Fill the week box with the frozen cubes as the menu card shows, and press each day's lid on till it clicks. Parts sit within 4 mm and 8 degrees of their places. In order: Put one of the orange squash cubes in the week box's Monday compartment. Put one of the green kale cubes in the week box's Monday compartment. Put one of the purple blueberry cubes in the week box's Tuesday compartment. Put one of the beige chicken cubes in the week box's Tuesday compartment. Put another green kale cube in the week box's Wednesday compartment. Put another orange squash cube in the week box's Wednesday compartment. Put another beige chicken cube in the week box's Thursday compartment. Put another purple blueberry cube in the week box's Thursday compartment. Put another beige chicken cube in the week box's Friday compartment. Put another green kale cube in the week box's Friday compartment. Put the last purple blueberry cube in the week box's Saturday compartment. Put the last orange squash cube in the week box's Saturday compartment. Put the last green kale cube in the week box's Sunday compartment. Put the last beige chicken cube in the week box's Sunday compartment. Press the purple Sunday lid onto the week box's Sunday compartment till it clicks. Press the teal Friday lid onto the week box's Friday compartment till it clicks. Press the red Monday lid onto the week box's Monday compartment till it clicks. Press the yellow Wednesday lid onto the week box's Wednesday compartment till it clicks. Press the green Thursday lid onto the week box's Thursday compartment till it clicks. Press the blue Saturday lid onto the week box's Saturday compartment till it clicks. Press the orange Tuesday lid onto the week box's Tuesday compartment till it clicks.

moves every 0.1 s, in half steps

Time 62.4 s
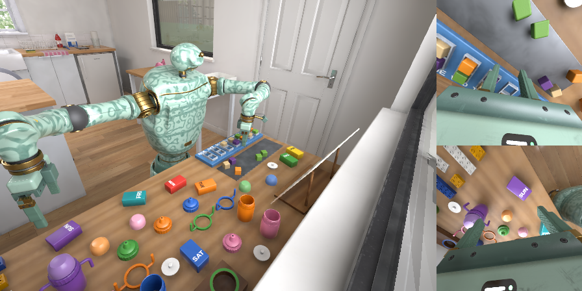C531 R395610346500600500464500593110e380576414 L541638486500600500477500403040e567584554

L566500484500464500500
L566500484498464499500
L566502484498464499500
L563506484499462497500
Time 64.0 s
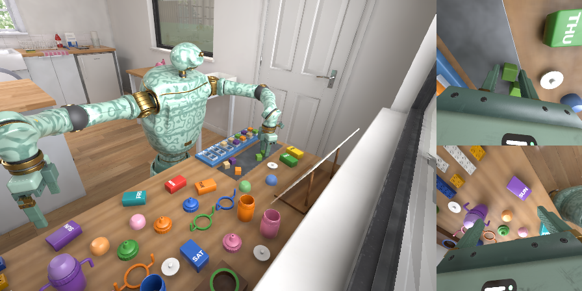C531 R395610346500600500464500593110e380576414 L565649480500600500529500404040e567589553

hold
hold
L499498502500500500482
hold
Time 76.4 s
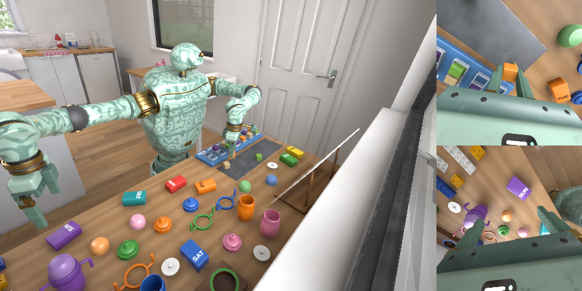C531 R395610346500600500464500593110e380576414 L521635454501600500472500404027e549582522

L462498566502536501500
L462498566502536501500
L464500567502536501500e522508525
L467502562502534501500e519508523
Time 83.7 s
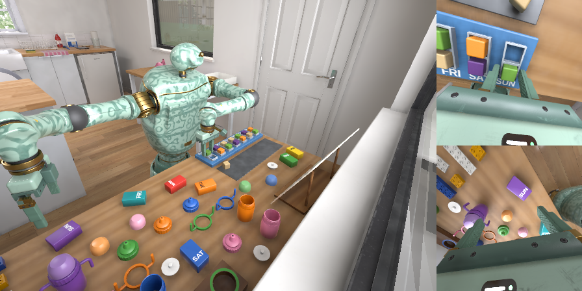C531 R395610346500600500464500593110e380576414 L492644470500600500433500426040e546587518

L504476498
L512458491500504500500e502480504
L539464470500516500500e504496505
L568484445500528500500e505518503
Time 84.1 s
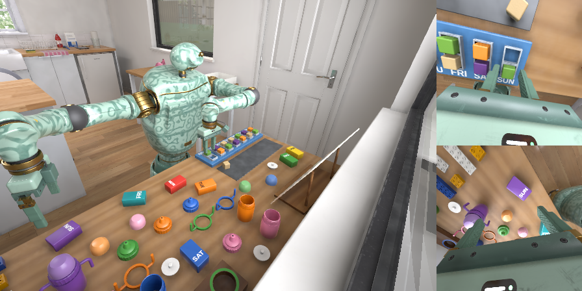C531 R395610347500600500464500593110e380576414 L496638467500600500429500429040e546585519

L581500435500532500500e501530498
L581508435500534500500e494534494
L563516449498532499500
L543524468498528499500
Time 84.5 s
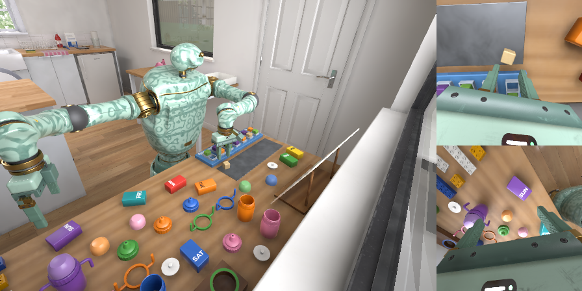C531 R395610346500600500464500593110e380576414 L511639455500600501416500446040e545592518

L521518485498518499500
L506508494
hold
hold
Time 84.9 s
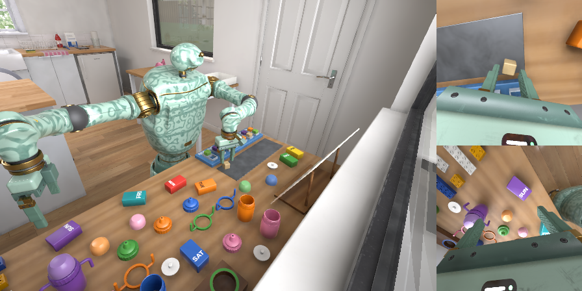C531 R395610346500600500464500593110e380576414 L515642452500600500411500455040e545594518

L499512502
L498524503
L498528503
L499524502
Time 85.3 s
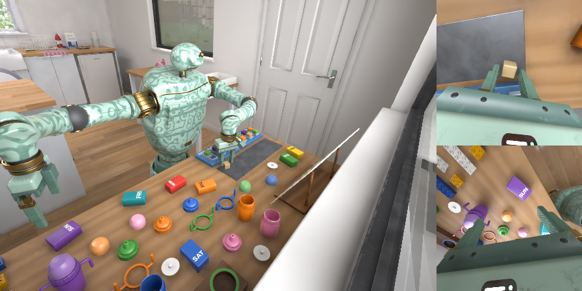C531 R395610346500600500464500593110e380576414 L515646452500600500411500455040e545597518

L499514502
L500504500
hold
L499498502500500500482
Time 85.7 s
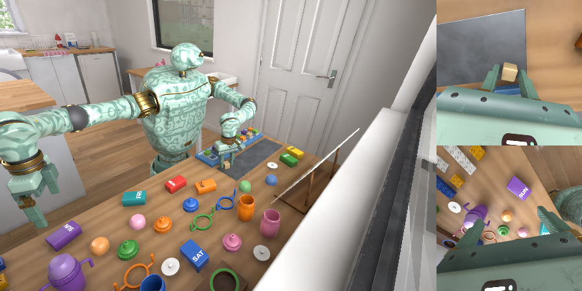C531 R395610346500600500464500593110e380576414 L515648452500600500411500455040e545599518

L499498502
hold
hold
L499496502498500499493
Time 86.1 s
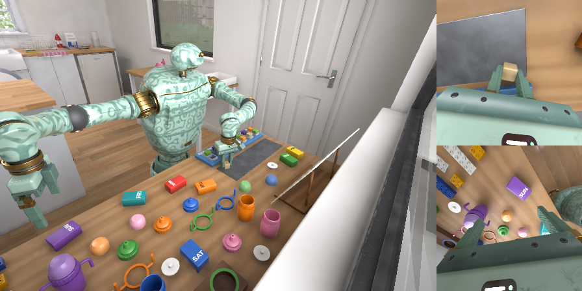C531 R395610346500600500464500593110e380576414 L515648452500600500411500455027e545599518

L499476502498500499504
L498452503500498500500
L482438515502488501500
L462436528500476500500
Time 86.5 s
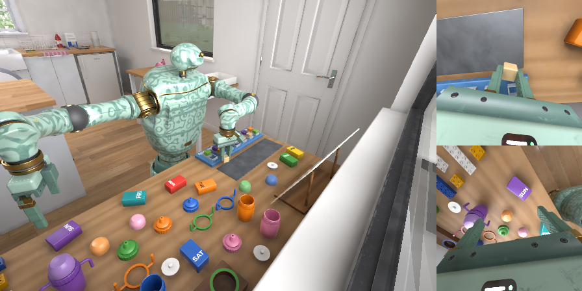C531 R395610346500600500464500593110e380576414 L512638454500600500414500450027e546592518

L444458543500468500500e505456503
L434484551502464501500e502470504
L444502543502464501500e498480499
L460508532502468501500
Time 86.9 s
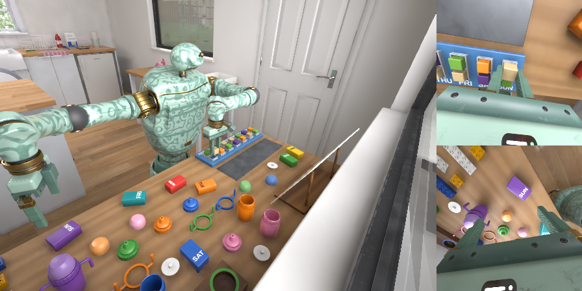C531 R395610346500600500464500593110e380576414 L501635462501600500427500431027e546584519

L478508517502482501500
hold
hold
hold
L500518500
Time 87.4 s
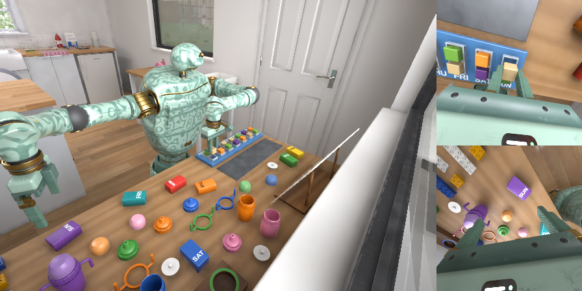C531 R395610346500600500464500593110e380576414 L498636464500600501433501426027e546583519

L500534500
L499540502
L499534502498500499512
L499518502
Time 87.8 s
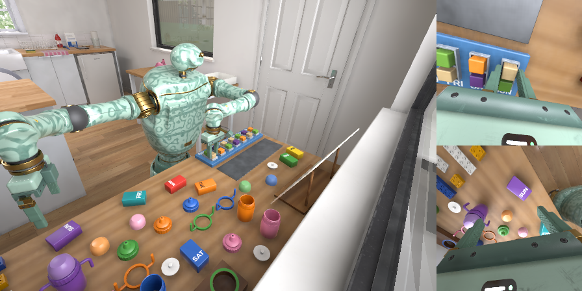C531 R395610346500600500464500593110e380576414 L498643464500600501433501426033e546588518

R499500502500498500460 L499500502
R495508504500490500460 L501470503
R490520508500480500460 L506442509
R486534512500472500477 L523426528e523452528
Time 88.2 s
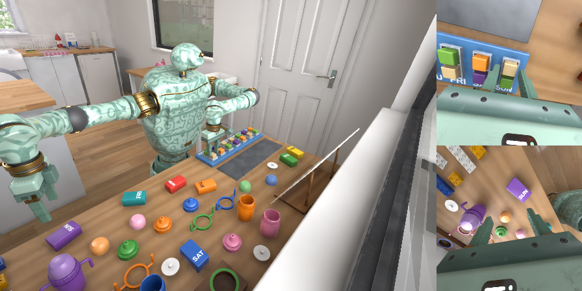C531 R394612347500600500457500590070e378578415 L499638465501600500433500426039e547584519

R482548517500468500500 L543424549e540452550
R481556519498466499500 L559438568e554458570
R481562519498464499500 L567456578e558470582
R482564517500464500500 L571468583e558480593
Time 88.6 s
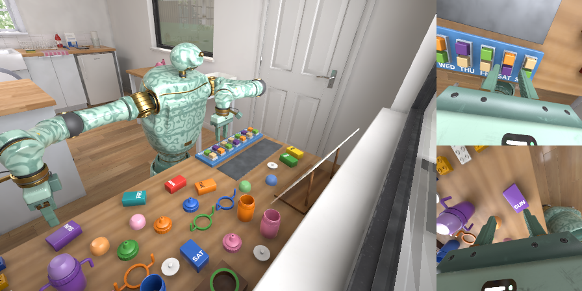C531 R390624351500600500436500577057e370585419 L510625478501600499433500426039e557576533

R485562514500466500500 L574472587e552488599
R488560512500466500500 L574476587
R490558508500466500500 L574476587
R494546506500470500500 L574476587
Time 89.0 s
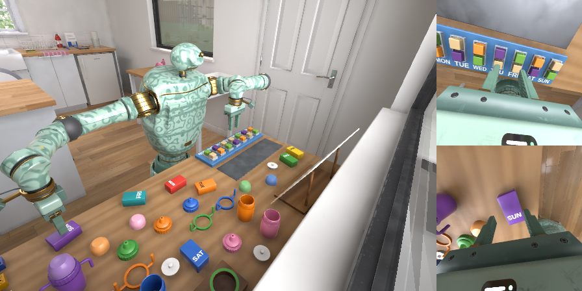C531 R387638353500600500418500557057e366590422 L526619496501600499433500426039e567573556

R498528503498476499500 L574476587
R499512502498486499500 L574476587e511504609
L575476585e504510610
L575478585e494506606
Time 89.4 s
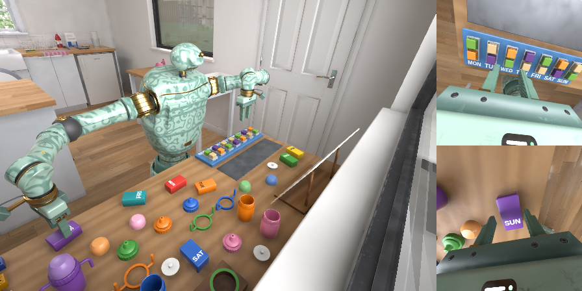C531 R387642353500600500412500547057e365591422 L542614515500600499433500426039e569574581

L571478583e487504602
L562480572e485508582
L549484558
L529492534
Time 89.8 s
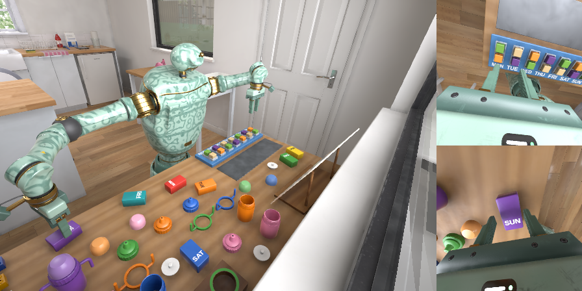C531 R387642353500600500412500547057e365591422 L555610530500600499433500426039e566575599

hold
hold
hold
R496508502
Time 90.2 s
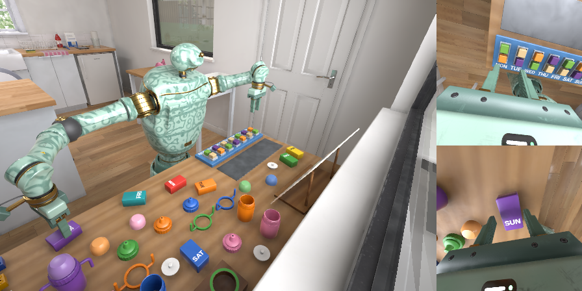C531 R387642353500600500412500547057e365591422 L556610531501600500433500426039e565576600

R494520506
R495534504
R499540502
R500526500
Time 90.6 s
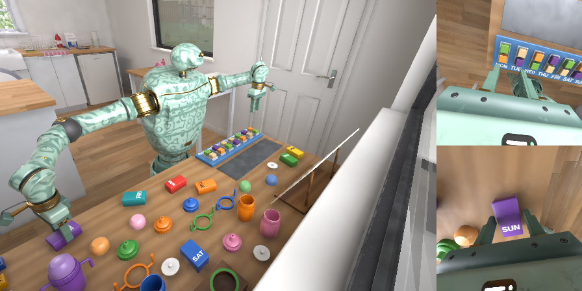C531 R386649354500600500412500548057e364592423 L556610531501600500433501426039e565575600

R500508500
hold
R499498502500500500477
hold
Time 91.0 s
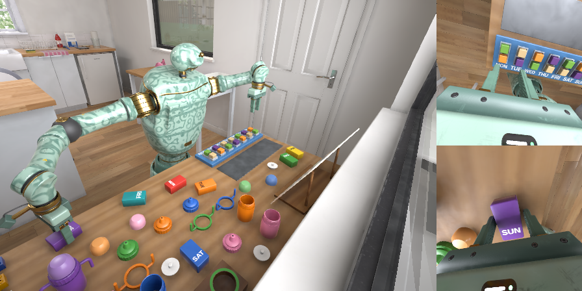C531 R386650354500600500412500547045e364592423 L556610531501600500433501426039e565575600

hold
hold
R500494500
R500470500
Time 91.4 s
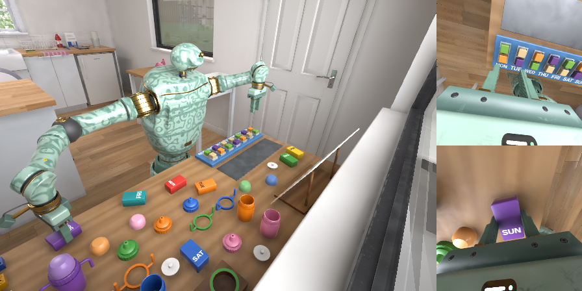C531 R386649354500600500412500548044e364592423 L556610531501600500433501426039e565575600

R504442505
R521428524500496500500
R540430543500490500500
R557450560502484501500
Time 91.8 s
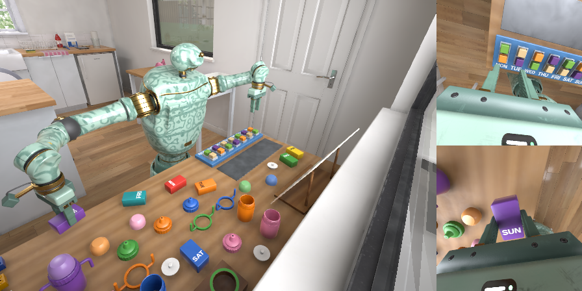C531 R390636358500600499410501545044e362592425 L556610531501600500433501426039e565575600

R570474573502478501500e482500515
R576490579502474501500e482498515
R578496580501472498500e489500510
R580500581501470498500e495502504
